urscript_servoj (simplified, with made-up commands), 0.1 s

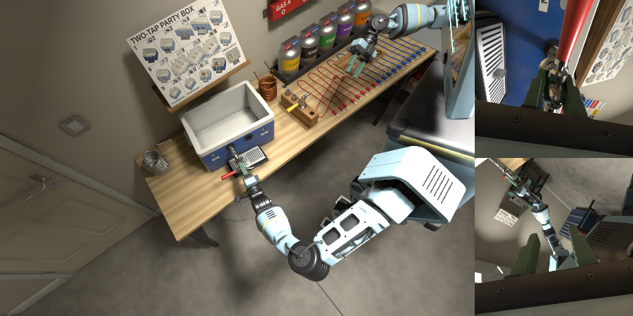R joints 97 73 -85 117 -33 58 61, 366 -185 341, -11 89 -44, -63 -40 -66, 42. L joints 39 70 -61 92 -117 -30 93, 540 394 159, 91 -42 0, -1 -2 100, 23. Torso joints 497. Base. Camera 151 642 1079, 41 -26 -87, -74 -65 -16
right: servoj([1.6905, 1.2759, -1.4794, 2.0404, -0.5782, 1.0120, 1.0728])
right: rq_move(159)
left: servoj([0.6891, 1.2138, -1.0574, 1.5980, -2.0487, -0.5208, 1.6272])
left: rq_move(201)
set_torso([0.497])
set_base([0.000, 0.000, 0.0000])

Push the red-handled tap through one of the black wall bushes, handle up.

right: servoj([1.6891, 1.2756, -1.4800, 2.0384, -0.5775, 1.0128, 1.0708])
left: servoj([0.7063, 1.2066, -1.0686, 1.5794, -2.0742, -0.5294, 1.6631])
left: rq_move(255)
set_base([0.000, 0.000, 0.0004])
